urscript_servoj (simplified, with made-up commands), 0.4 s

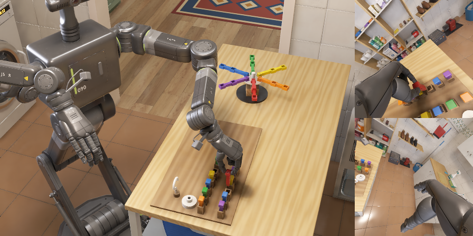R joints -13 135 31 114 107 -55 49, 433 -259 377, 0 0 -100, 100 0 0, 96, tips 15 -12 123, 21 106 124, 4 106 125, -13 107 122, -28 104 102. L joints 90 23 -98 75 55 -77 87, 623 147 135, 0 -1 -100, -88 -48 0, 4, tips 15 -32 124, 16 -59 125, 6 -43 71, -10 -40 63, -21 -39 56. Torso joints 373. Base. Camera 1416 -774 1352, -58 51 -63, 68 73 -3
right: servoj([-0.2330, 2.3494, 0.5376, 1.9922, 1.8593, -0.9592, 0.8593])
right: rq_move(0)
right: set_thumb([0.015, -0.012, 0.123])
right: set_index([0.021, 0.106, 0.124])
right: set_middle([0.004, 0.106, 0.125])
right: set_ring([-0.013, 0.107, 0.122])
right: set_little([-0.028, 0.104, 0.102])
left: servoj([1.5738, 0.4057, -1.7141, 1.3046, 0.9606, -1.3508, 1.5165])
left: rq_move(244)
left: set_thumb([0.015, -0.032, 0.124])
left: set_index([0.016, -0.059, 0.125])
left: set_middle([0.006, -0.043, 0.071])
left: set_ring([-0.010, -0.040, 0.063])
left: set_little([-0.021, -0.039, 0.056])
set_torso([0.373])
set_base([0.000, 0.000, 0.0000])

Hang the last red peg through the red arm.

left: servoj([1.6577, 0.7391, -1.7097, 1.6458, 0.9824, -1.4260, 1.5312])
left: rq_move(255)
left: set_thumb([0.016, -0.043, 0.120])
left: set_index([0.018, -0.047, 0.121])
left: set_middle([0.006, -0.044, 0.067])
left: set_ring([-0.010, -0.040, 0.059])
left: set_little([-0.021, -0.039, 0.054])
set_base([0.000, 0.000, -0.0001])
